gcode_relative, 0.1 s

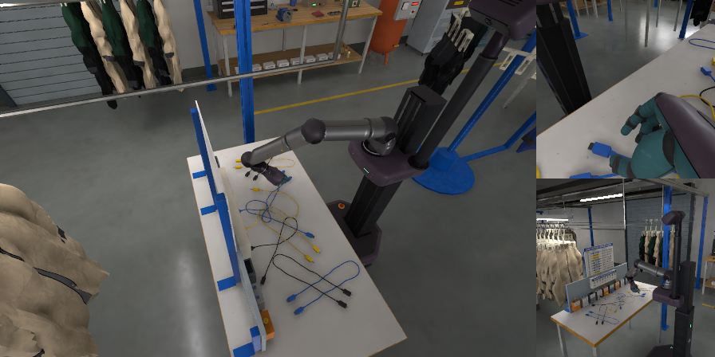R 471 -123 58, -55 -27 -79, -45 89 0, 16, tips 15 25 124, 16 68 125, 7 43 75, -10 40 66, -21 39 59. Base. Camera 863 679 1087, -23 -61 -76, -94 34 1

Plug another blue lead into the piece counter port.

G91 G1 X-5.2 Y-2.6 Z-7.0 A0.0 B0.0 C0.0 S15.7
